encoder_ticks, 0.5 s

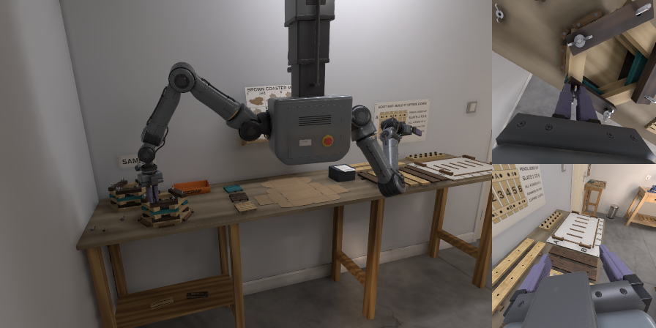R joints -23 18 57 138 4 -75 12, 258 -692 277, 36 -86 -36, -85 -46 25, 94. L joints 16 136 -88 110 -19 25 -66, 54 686 125, 0 0 -100, 51 -86 0, 15. Torso joints 518. Base. Camera -1219 447 620, 95 -14 -28, -15 -99 -5
1788,2258,2693,3617,2098,1197,2185,94,2229,3595,1050,3305,1829,2330,1299,15,518,0,0,2048

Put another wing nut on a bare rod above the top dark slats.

1789,2257,2693,3617,2098,1197,2184,94,2180,3597,1051,3308,1882,2334,1079,33,518,0,0,2048
